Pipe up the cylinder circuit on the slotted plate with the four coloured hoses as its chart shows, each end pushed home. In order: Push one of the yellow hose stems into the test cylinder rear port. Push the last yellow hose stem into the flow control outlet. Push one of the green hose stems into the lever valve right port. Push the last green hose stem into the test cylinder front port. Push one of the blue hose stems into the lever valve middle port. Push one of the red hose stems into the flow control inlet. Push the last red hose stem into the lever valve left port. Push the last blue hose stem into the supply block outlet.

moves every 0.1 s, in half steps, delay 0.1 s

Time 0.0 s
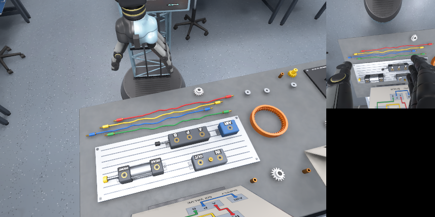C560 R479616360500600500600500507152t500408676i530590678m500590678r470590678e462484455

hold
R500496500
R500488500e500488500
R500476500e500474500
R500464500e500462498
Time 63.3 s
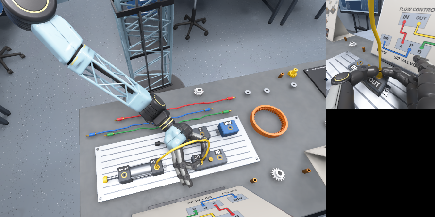C560 R533677294567534435430500428005t500483657i530595676m500512659r470595676e412569367

Rt500499500m500501500
hold
Rt500499500
R498500502m500500499
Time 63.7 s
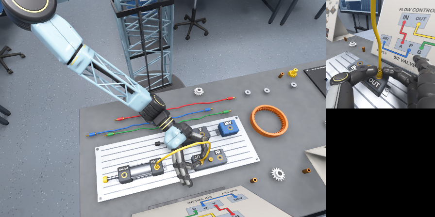C560 R532677294567534435430500428009t500481658i530595676m500513660r470595676e412569367

R492498510t500495500i500502499m500505500r500502499
R485492515t500492500i500515491m500510500r500515492
R479484518t500494500i500517491r500517491
R479478520t500498500i500516490m500505500r500516490
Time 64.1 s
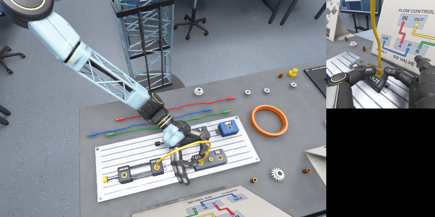C560 R530676296567534434430500428021t500476658i530602672m500520660r470603672e411568368

R485470517i500515489r500515489
R490468512i500512490r500513490
R493478505i500510492
Rr500505496
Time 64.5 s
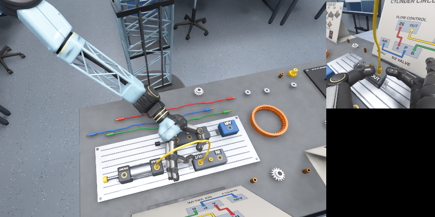C560 R527669299567534434430500428024t500475658i530620660m500523660r470621660e407561370

R502500500500498500500i500503498
Rr500501499
R500500500
R501500504502500502500
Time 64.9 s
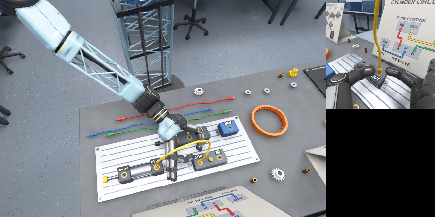C560 R527669299568535435431500428024t500475658i530625657m500523660r470624657e406561371

R514500522505504505500
R528500541510508510500
R534500550515514515500
R534500550520516519500
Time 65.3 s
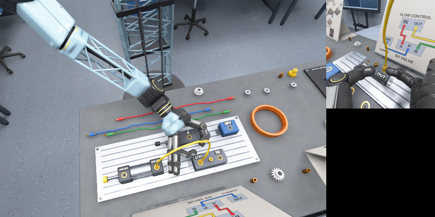C560 R531669305563541435428500430024t500475658i530625657m500523660r470625657e411556367

R532502549522520518500
R532502547524524518500
R532502547524526518500
R532502547524528518500
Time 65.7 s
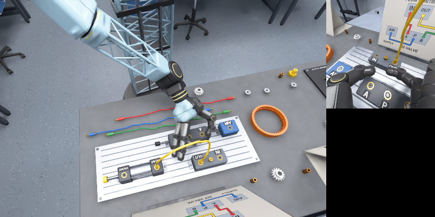C560 R538670316545560434417502444024t500475658i530625657m500523660r470625657e435538355

R531502545523530516500
R530502541523530514500
R528504539523530512500
R528504539524530510500
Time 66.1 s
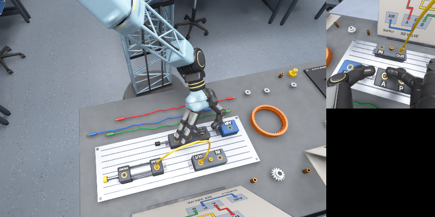C560 R543671325526574438407502464024t500475658i530625657m500523660r470625657e456530350

R528504537524532508500
R527504533522532508500
R527506532522532506500
R524506530521534504500
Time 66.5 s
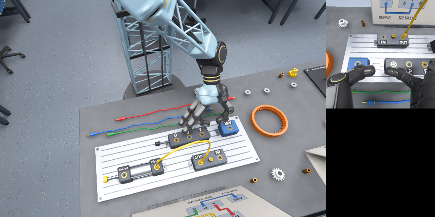C560 R548673332511583446401502483024t500475658i530625657m500523660r470625657e467527349

R524506528521534502500
R524506528518534500500
R523508526518534499500
R523508526518532499500
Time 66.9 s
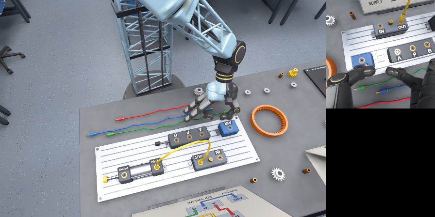C560 R552674339498590457400502509024t500475658i530625657m500523660r470625657e476528348

R521508522518532497500e507524495
R521510522518534497500
R518512521517534495500
R520512521515534493500
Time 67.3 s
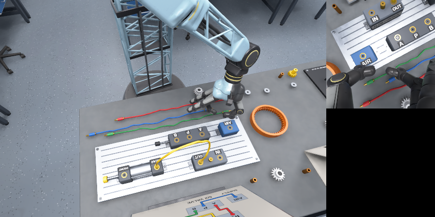C560 R557677344491596472407502537024t500475658i530625657m500523660r470625657e479534346

R518512521515534493500
R518510519515534493500
R516510519513534491500
R516510517510534490500e483534497
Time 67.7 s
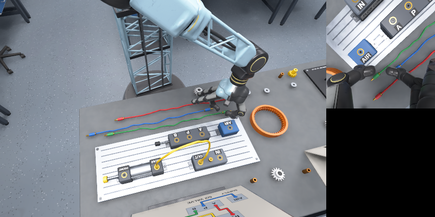C560 R561679348490598483418502557024t500475658i530625657m500523660r470625657e479538346

R516512519510534490500e475536497
R516512517510534490500
R518512517510534488500
R516514519510534488500
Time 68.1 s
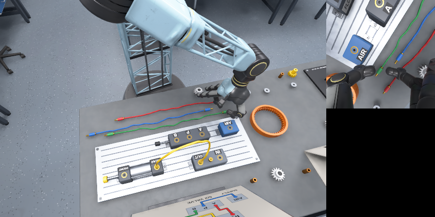C560 R565682353495600493438502579024t500475658i530625657m500523660r470625657e474547345

R517516523508530490500
R521516524504526491500
R518510517503516493500
R506504509
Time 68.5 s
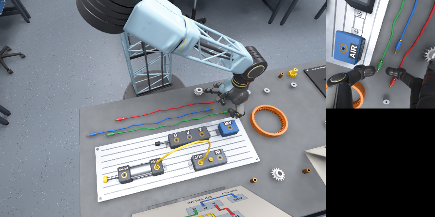C560 R569685357500600498454502589024t500475658i530625657m500523660r470625657e473552345

hold
hold
hold
R500502500
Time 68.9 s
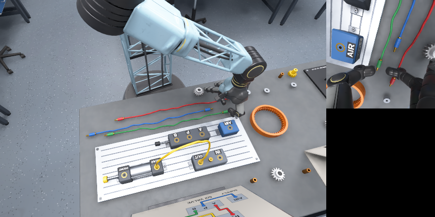C560 R569685358501600498454502589024t500475658i530625657m500523660r470625657e473553345

R502506500500502500500
R504508501500506500500
R506510501498506500500
R504510501498504500500
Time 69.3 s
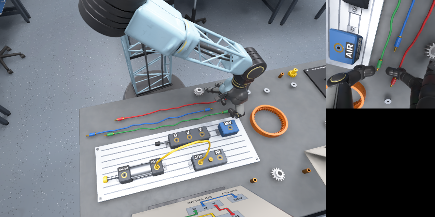C560 R569686358501600498457502590024t500475658i530625657m500523660r470625657e473554345

R504510501500504500500
R504510501500506500500
R504510501500506498500
R504512501e498516500
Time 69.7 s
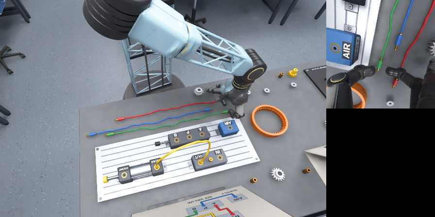C560 R570689358501600497460503592024t500475658i530625657m500523660r470625657e475555345

R500512500e498514500
R500510500e504510497
R500510500e506508497
R500510500e500508500
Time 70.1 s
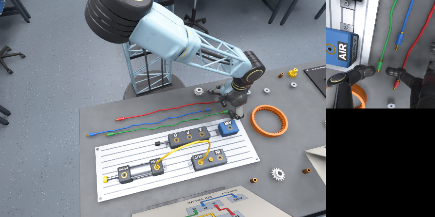C560 R571691358501600498461503592024t500475658i530625657m500523660r470625657e475558345

R499506504500504500500e498510500
R498502509500506500500e498506500
R496500511500508500500
R494500511500508500500
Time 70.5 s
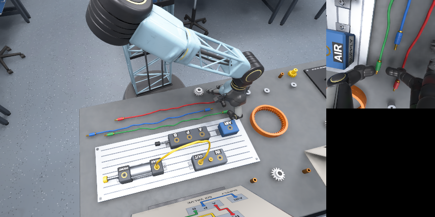C560 R571692359501600497464503593024t500475658i530625657m500523660r470625657e475559345

R494500511502508502500
R496500511502506502500
R496502511502506500500
R494502509500506500500
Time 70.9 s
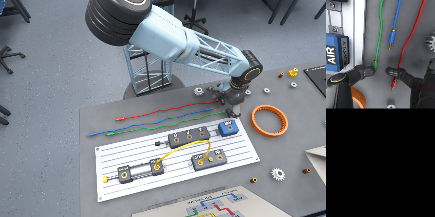C560 R570692362501600498469502595024t500475658i530625657m500523660r470625657e474560345

R491500508502506502500
R492500510
R492502510
R492502510502502500500
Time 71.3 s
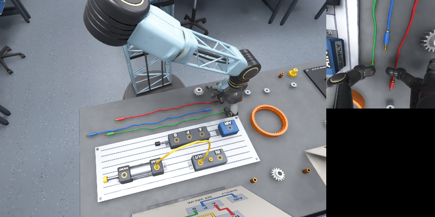C560 R568692364500600499472501596024t500475658i530625657m500523660r470625657e473560345

R493502507
R494502503502500502500
Rt500500501
hold
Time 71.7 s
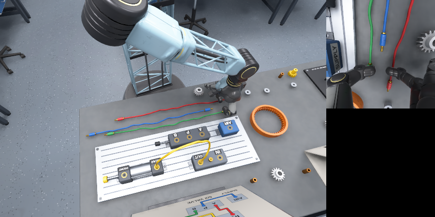C560 R567692365500600500472499596024t500476657i530625657m500523660r470625657e472560345

hold
hold
hold
R500500500t500499501
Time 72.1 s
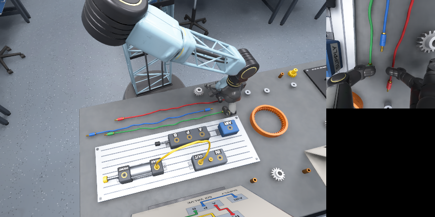C560 R567692365500600501472499596023t500476658i530625657m500523660r470625657e472560345

R500496500
R500492500
R501492496500498500500
R505494493498496498500
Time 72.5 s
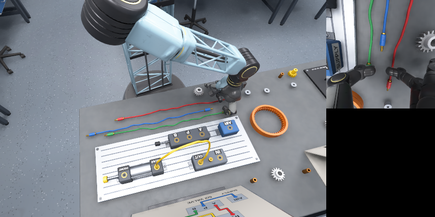C560 R567691365500600501472499596024t500475658i530625657m500523660r470625657e472559345

R506496491
R506498491498496498500t500500499
R506500489
R504500489498496500500
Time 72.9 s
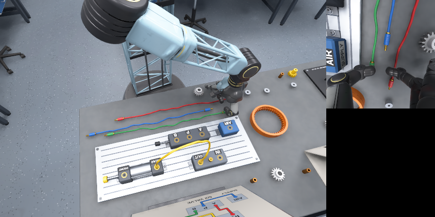C560 R568691363501600499469501595024t500475658i530625657m500523660r470625657e473558345

R504500491498496500500
R506500491498496498500
R506500491498496498500
R504500491498496498500
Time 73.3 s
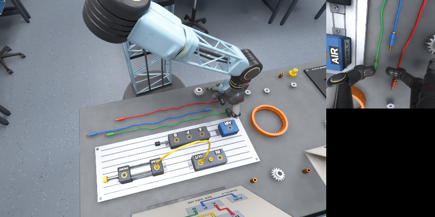C560 R569691360501600498466503594024t500475657i530625657m500523660r470625657e474558345

R504502491498496500500
R502506491498496500500e500508500
R503508495
R502508498
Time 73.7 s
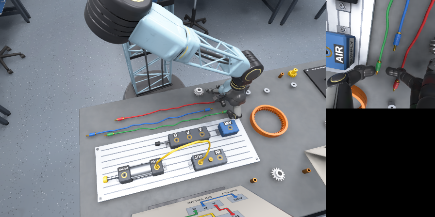C560 R570692359501600497464504593024t500475657i530625657m500523660r470625657e474558345

R500508500
R500510500
R500508500
R496506503
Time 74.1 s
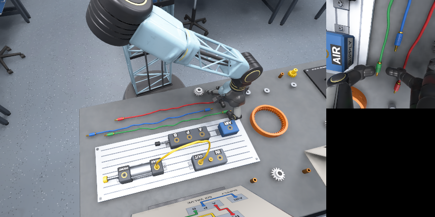C560 R570694359501600496464504593024t500475657i530625657m500523660r470625657e475560345

R495504507500502500500
R494502509t500500501
R494502511502502500500
R496500511502502500500
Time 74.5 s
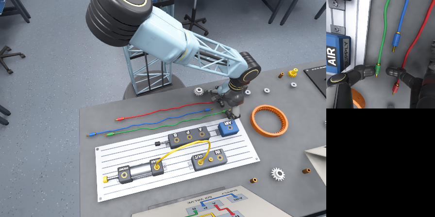C560 R569694360501600496465504593024t500475658i530625657m500523660r470625657e475560345

R496500511504502501500
R496502511504502501500
R496502511504502501500
R494502511504502501500
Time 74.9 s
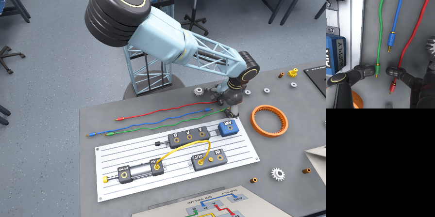C560 R568694363501600499466502594024t500475658i530625657m500523660r470625657e474561345

R497500507502502502500
R498500502t500500499
hold
hold
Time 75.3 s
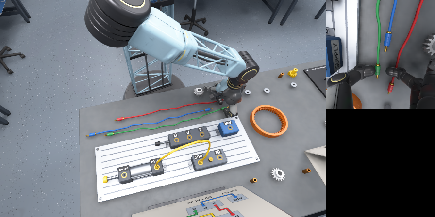C560 R568694364500600500467500594024t500475658i530625657m500523660r470625657e474561345

hold
hold
hold
hold
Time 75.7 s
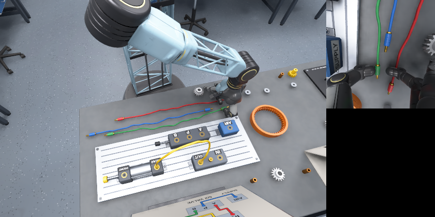C560 R568694364500600500467500594024t500475657i530625657m500523660r470625657e474561345

hold
R496500499
R493502497
R496506499
R498508500
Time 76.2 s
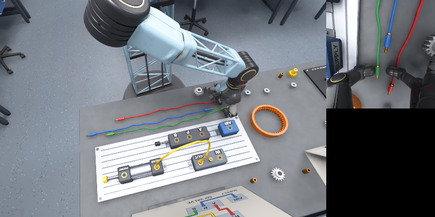C560 R567695363500600500467500594024t500475657i530625657m500523660r470625657e473561345

R500510500
R500500500t500500501
Rm500500501
hold
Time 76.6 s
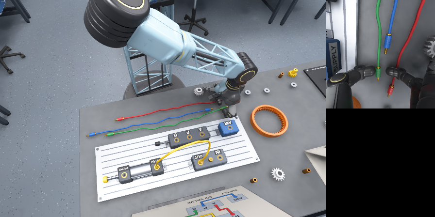C560 R567695363500600500467500594024t500475658i530625657m500523659r470625657e473561345

Rm500500501
hold
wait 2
Rt500504500m500496500
Rt500505500m500495500
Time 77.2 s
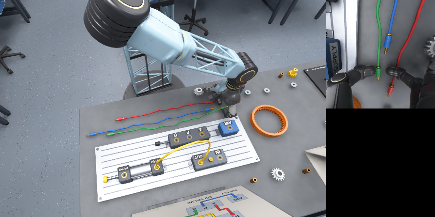C560 R567695363500600500467500594024t500476658i530625657m500522660r470625657e473561345

Rm500495500
Rt500504500m500495500
Rt500503500m500495500
Rt500503500m500495500
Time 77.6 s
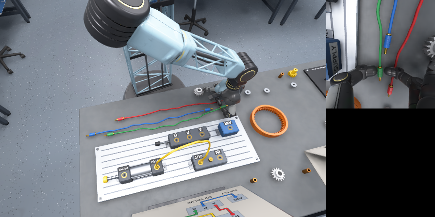C560 R567695363500600500467500594014t500480658i530625657m500517660r470625657e473561345

Rt500504500m500495500
Rt500499500m500495500
Rt500502498i500499501m500494497r500499501
R500502498500500500500t500503498i500498502m500494497r500496503
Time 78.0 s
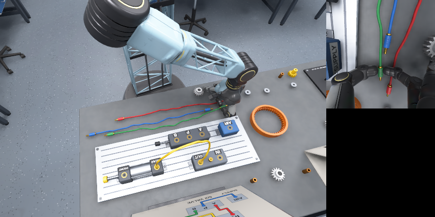C560 R567695363500600500467500594009t500482659i530625657m500514661r470625657e473561345

Ri500497503r500495504
Rr500495504
Ri500498502
Rr500498502
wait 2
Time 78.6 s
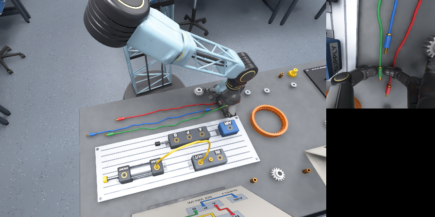C560 R567695363500600500467500594008t500482658i530621660m500513660r470619661e473561345

R500500500
R500498500
R500496500
R500494500
R498492500
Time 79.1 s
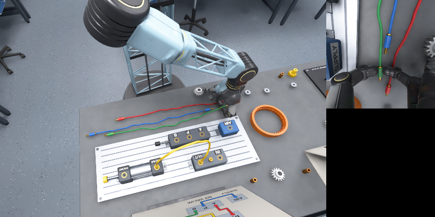C560 R567695363500600500467500594008t500482658i530621661m500513660r470619662e473561345

R498490500
R500490500500500502500
R500488500
R500488500
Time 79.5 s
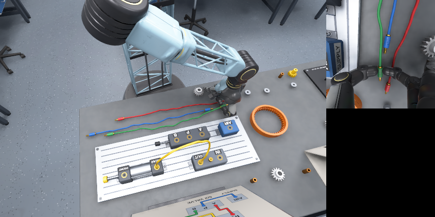C560 R566693363499600500467500594008t500482658i530621661m500513660r470618662e473559345

R500488500498498500500
R500486500
R500486500
R498484500500500502500
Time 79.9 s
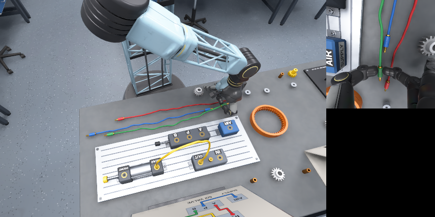C560 R566690363499600499466500594008t500482658i530621661m500513660r470618662e473557345

R496464501498494509500
R494432499494486520500e543438500
R492414500489480527500e553420502
R487414498487478529500
